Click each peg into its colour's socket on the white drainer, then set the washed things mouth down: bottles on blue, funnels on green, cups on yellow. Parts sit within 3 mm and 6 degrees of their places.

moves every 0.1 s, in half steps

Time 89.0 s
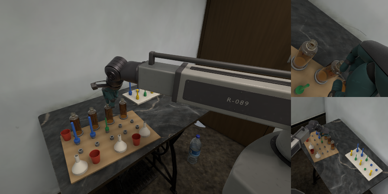C528 R456593395502600496450505586004t518531604i518564605m506536587r491531578l482532570e496541366

R482548443
R488542463
R495526482
hold
hold
hold
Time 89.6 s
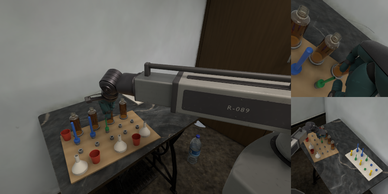C528 R453600388503600495450505586004t518531604i518564605m506536587r491531578l482532570e493548358

hold
hold
R501500503
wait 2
R499530502
R500560500
R500566500
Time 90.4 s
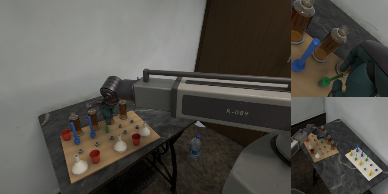C528 R453609388503600495450506586004t518531604i518564605m506536587r491531578l482532570e492553359

R502554501
R500542500
R499530502
R499516502
R501504503
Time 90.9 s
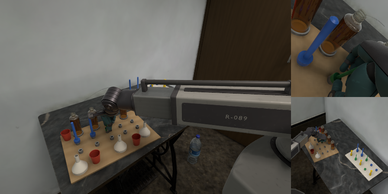C528 R453617388503600495450505586004t518531604i518564605m506536587r491531578l482532570e492562358

hold
Rt500501500i500498500
Rt500505500i501495499
hold
Ri501495499
Rt500502500i500496499
Rt500502500i500496499
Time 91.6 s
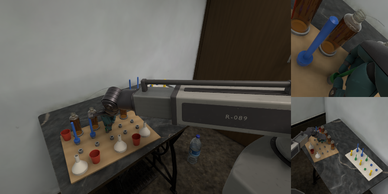C528 R453617388503600495450505586000t518536604i519558604m506536587r491531578l482532570e492562358

Rt500502500i501496499
Rt500503500i501496499
Rt500500499i500499500
Rt500502498i500498498m500499497r500499497l501500499
Ri500497498m500498496r500499496l502499496
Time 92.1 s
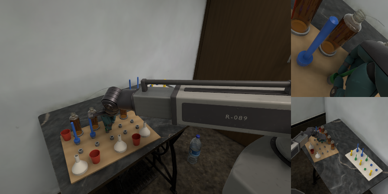C528 R453617388503600495450505586000t517537604i519555603m506536586r491531578l482532570e492562358

Rt501505498i501496498m500498496
Rm500498496r500499496l502499496
Rm500498496r500499496l501499496
Rm500499496r500499496l501499496
R502496501m500499496r500499496l501500497
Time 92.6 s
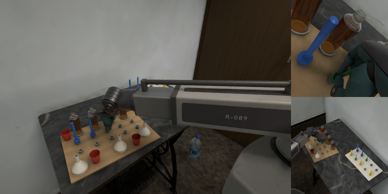C528 R453617388503600495450505586000t518538604i520555603m507533580r491530572l483531563e492562358

R502476501m500499496r500499496l501500497
R502452504
R506426509m500500497r500499496
R511410519
R524412540500498500500
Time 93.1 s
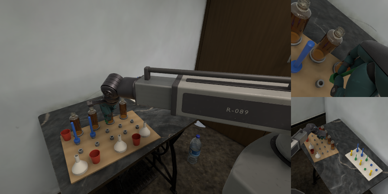C528 R454602389503600495450505586000t518538604i520555603m507532575r492528568l483530559e494549360

R537422560500496500500m500500498r500500497l500501500
R546436576500494500500
R552448585500494500500
R554456588500494500500
R556462589500494500500
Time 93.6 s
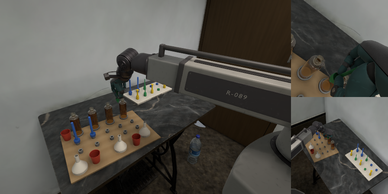C528 R466585409503600495446505584000t518538604i520555603m507532573r492528567l483531558e505535376

R557480592500494500500
R558498593500494500500
R559510596501494498500
R560514594503496499500
R560516594502496501500
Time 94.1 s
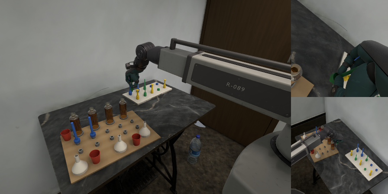C528 R482584434503600496441505581000t518538604i520555603m507532573r492528567l483531558e518535398

R560514594500494500500
R559514596500494500500
R559514596500494500500
R560514594501494498500
R560514594501494498500
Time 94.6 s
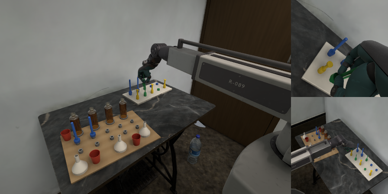C528 R498588459503600495436506577000t518538604i520555603m507532573r492528567l483531558e531538421

R560514594502494501500
R560514594502494501500
R558516593500494500500
R558520593500494500500
R554534588500494500500
